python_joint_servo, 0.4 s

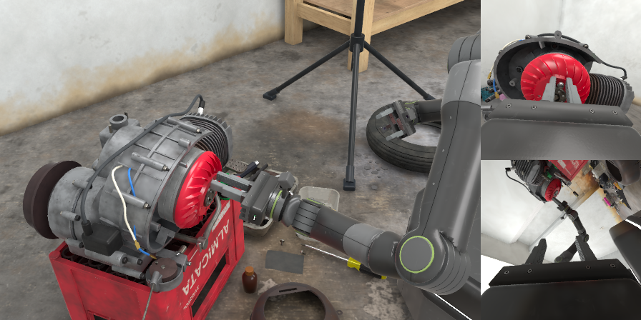R joints 26 3 37 102 -105 -165, 456 -36 315, -21 95 23, -67 3 -74, 58. L joints -26 44 102 -86 -42 134, 412 578 444, 85 49 19, 48 -87 7, 19. Torso joints 229. Camera -333 1043 1117, 67 -47 -58, -60 -80 -4
right.servo_j([0.446, 0.056, 0.648, 1.783, -1.834, -2.885])
right.gripper.move(0.058)
left.servo_j([-0.448, 0.770, 1.783, -1.505, -0.730, 2.345])
left.gripper.move(0.019)
torso.move(0.229)

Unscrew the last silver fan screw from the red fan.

left.servo_j([-0.433, 0.744, 1.781, -1.521, -0.721, 1.456])
left.gripper.move(0.008)
